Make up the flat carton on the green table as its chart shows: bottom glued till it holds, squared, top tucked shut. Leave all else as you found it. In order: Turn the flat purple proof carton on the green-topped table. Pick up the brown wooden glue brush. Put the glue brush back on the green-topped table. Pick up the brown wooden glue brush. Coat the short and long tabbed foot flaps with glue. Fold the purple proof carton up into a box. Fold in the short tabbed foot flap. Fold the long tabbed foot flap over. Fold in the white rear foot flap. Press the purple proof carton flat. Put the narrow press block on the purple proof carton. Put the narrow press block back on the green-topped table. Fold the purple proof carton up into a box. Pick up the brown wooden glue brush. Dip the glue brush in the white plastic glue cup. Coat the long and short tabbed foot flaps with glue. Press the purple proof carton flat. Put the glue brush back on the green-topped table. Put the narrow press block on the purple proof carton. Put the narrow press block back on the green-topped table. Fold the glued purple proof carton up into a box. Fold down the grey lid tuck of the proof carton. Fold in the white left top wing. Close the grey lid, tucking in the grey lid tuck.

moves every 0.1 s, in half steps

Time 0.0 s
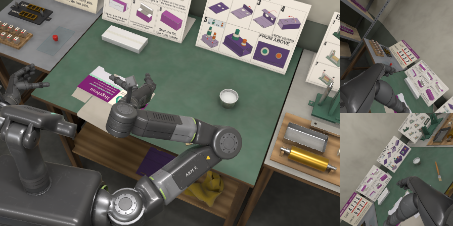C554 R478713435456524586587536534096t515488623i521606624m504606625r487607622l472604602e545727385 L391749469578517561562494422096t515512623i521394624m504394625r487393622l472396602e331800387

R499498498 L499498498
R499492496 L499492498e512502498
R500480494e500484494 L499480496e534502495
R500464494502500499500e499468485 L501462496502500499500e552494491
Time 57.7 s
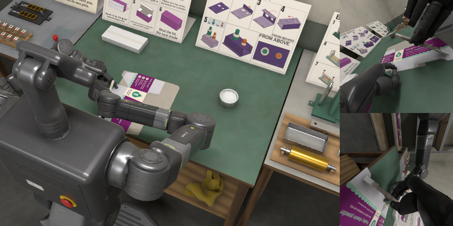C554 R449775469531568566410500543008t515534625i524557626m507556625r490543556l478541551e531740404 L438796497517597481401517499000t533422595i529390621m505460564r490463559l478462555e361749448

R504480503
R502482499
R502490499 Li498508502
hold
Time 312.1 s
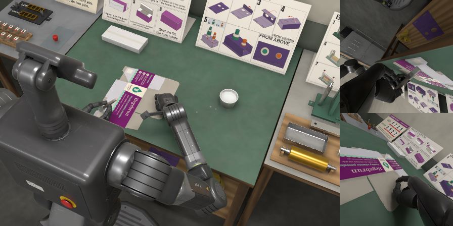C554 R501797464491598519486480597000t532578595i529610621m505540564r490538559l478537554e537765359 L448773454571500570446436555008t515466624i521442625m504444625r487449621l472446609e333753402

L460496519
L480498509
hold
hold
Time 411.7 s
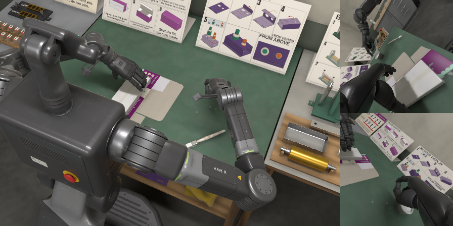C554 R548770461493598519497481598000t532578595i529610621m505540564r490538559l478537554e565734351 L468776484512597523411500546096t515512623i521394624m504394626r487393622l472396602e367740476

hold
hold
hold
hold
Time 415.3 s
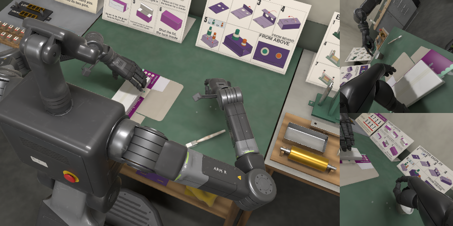C554 R548770461493598519497481598000t532578595i529610621m505540564r490538559l478537554e565734351 L468776484512597523411500546096t515512623i521394624m504394626r487393622l472396602e367740476

hold
hold
hold
hold
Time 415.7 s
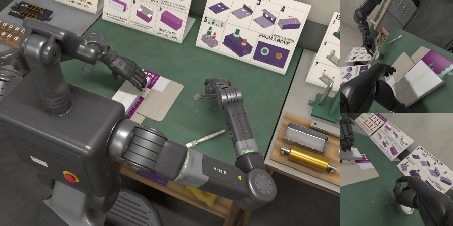C554 R548770461493598519497481598000t532578595i529610621m505540564r490538559l478537554e565734351 L468776484512597523411500546096t515512623i521394624m504394626r487393622l472396602e367740476

hold
hold
hold
hold
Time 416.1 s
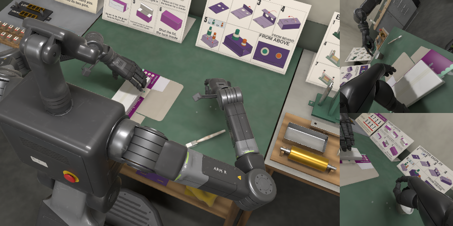C554 R548770461493598519497481598000t532578595i529610621m505540564r490538559l478537554e565734351 L468776484512597523411500546096t515512623i521394624m504394626r487393622l472396602e367740476

hold
hold
hold
hold
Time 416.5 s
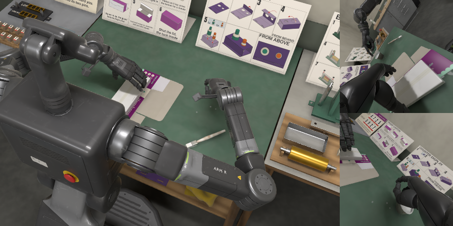C554 R548770461493598519497481598000t532578595i529610621m505540564r490538559l478537554e565734351 L468776484512597523411500546096t515512623i521394624m504394626r487393622l472396602e367740476

hold
hold
hold
hold
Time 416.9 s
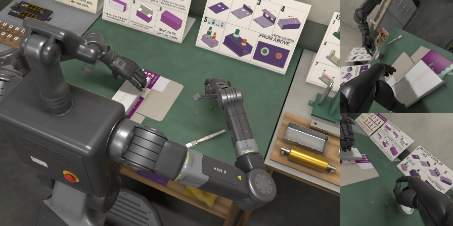C554 R548770461493598519497481598000t532578595i529610621m505540564r490538559l478537554e565734351 L468776484512597523411500546096t515512623i521394624m504394626r487393622l472396602e367740476

hold
hold
hold
hold
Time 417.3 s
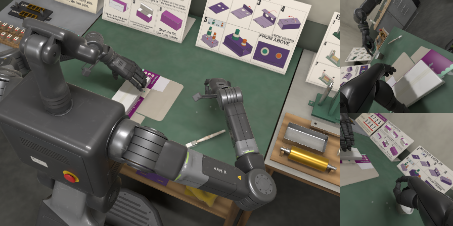C554 R548770461493598519497481598000t532578595i529610621m505540564r490538559l478537554e565734351 L468776484512597523411500546096t515512623i521394624m504394626r487393622l472396602e367740476

hold
hold
hold
hold
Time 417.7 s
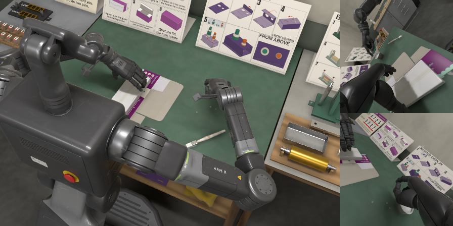C554 R548770461493598519497481598000t532578595i529610621m505540564r490538559l478537554e565734351 L468776484512597523411500546096t515512623i521394624m504394626r487393622l472396602e367740476

hold
hold
hold
hold
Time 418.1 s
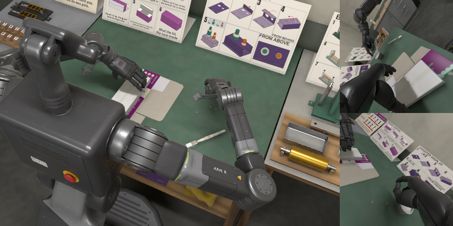C554 R548770461493598519497481598000t532578595i529610621m505540564r490538559l478537554e565734351 L468776484512597523411500546096t515512623i521394624m504394626r487393622l472396602e367740476

hold
hold
hold
hold
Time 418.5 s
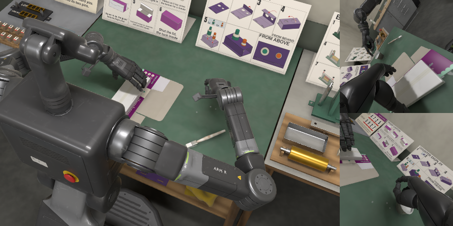C554 R548770461493598519497481598000t532578595i529610621m505540564r490538559l478537554e565734351 L468776484512597523411500546096t515512623i521394624m504394626r487393622l472396602e367740476

hold
hold
hold
hold
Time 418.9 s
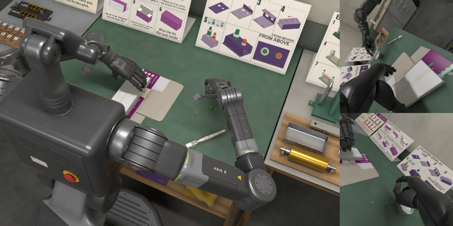C554 R548770461493598519497481598000t532578595i529610621m505540564r490538559l478537554e565734351 L468776484512597523411500546096t515512623i521394624m504394626r487393622l472396602e367740476

hold
hold
hold
hold
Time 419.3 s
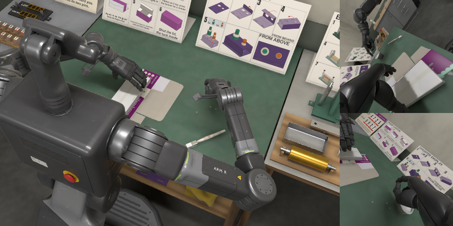C554 R548770461493598519497481598000t532578595i529610621m505540564r490538559l478537554e565734351 L468776484512597523411500546096t515512623i521394624m504394626r487393622l472396602e367740476

hold
hold
hold
hold
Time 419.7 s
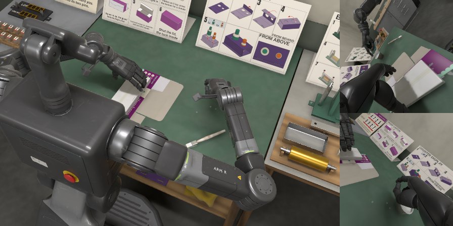C554 R548770461493598519497481598000t532578595i529610621m505540564r490538559l478537554e565734351 L468776484512597523411500546096t515512623i521394624m504394626r487393622l472396602e367740476

hold
hold
hold
hold
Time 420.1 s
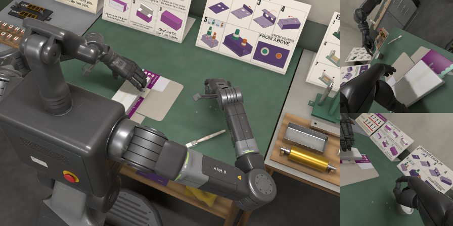C554 R548770461493598519497481598000t532578595i529610621m505540564r490538559l478537554e565734351 L468776484512597523411500546096t515512623i521394624m504394626r487393622l472396602e367740476

hold
hold
hold
hold
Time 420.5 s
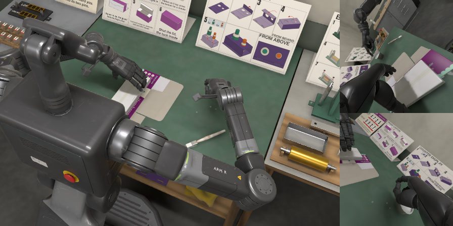C554 R548770461493598519497481598000t532578595i529610621m505540564r490538559l478537554e565734351 L468776484512597523411500546096t515512623i521394624m504394626r487393622l472396602e367740476

hold
hold
hold
hold
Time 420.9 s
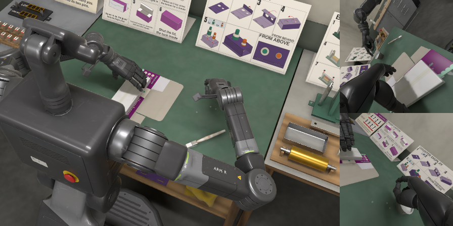C554 R548770461493598519497481598000t532578595i529610621m505540564r490538559l478537554e565734351 L468776484512597523411500546096t515512623i521394624m504394626r487393622l472396602e367740476

hold
hold
hold
hold
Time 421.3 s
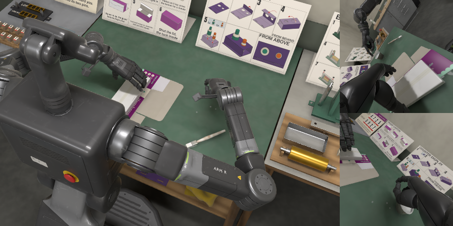C554 R548770461493598519497481598000t532578595i529610621m505540564r490538559l478537554e565734351 L468776484512597523411500546096t515512623i521394624m504394626r487393622l472396602e367740476

hold
hold
hold
hold
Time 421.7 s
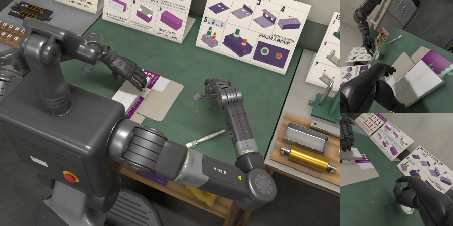C554 R548770461493598519497481598000t532578595i529610621m505540564r490538559l478537554e565734351 L468776484512597523411500546096t515512623i521394624m504394626r487393622l472396602e367740476

hold
hold
hold
hold
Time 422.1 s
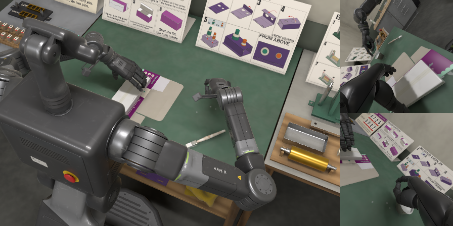C554 R548770461493598519497481598000t532578595i529610621m505540564r490538559l478537554e565734351 L468776484512597523411500546096t515512623i521394624m504394626r487393622l472396602e367740476

hold
hold
hold
hold
